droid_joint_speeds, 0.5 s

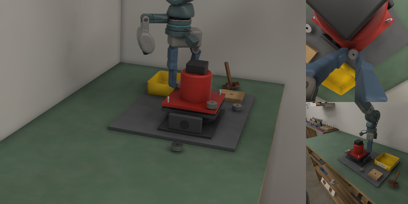R joints -6 48 84 1 47 49, 665 70 89, 0 1 -100, 69 72 1, 24. Torso joints 256. Camera 40 1086 488, 53 -77 -36, -82 -58 4

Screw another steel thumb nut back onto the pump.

[0.00, 0.00, 0.00, -0.01, -0.02, 0.43, 0.57, 0.000]
